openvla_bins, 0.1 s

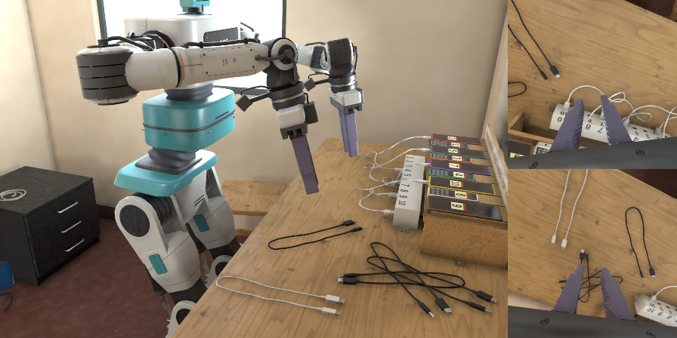R 115 29 880, 28 92 28, 12 -33 94, 30. L 260 -52 1176, 20 91 35, -10 -34 93, 30. Base. Camera 557, 0 -93 -37

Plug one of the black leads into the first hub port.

112 131 115 128 123 131 59 125 141 111 129 111 123 59 128 128 128
